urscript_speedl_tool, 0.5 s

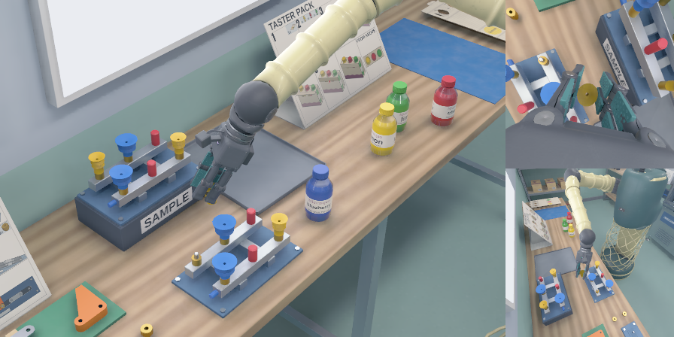R -97 1039 1272, -46 89 -6, -15 -1 99, 30. Camera 1996, 0 61 79, 100 0 0

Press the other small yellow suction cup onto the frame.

speedl(in_tool([0.073, -0.198, 0.033, 0.07, 0.00, -0.13]), a=5)
rq_move(188)
